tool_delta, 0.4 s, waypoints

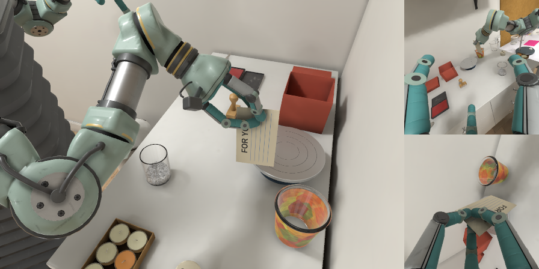R 87 315 377, 78 57 -25, -39 76 52, 2, tips 0 -9 145, 7 3 145, -9 5 145. L -195 218 745, 67 24 -70, -66 -23 -71, 142, tips 0 82 147, 71 -41 147, -71 -41 147. Camera 536, -2 69 73, 100 4 0

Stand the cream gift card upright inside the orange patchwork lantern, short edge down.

R547404587498510529498t500503498i495498498m506497497 L500500501
